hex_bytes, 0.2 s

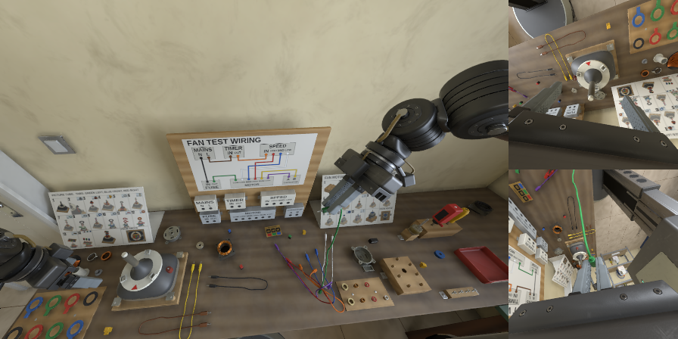R 171 312 228, -55 80 -24, 21 -15 -97, 11. L -468 513 157, 9 98 18, -91 0 42, 110. Base. Camera 865, 0 67 75, 100 0 0

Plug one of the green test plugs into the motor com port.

7967A09D17B07F38A0FFF800800800800800800000800800800
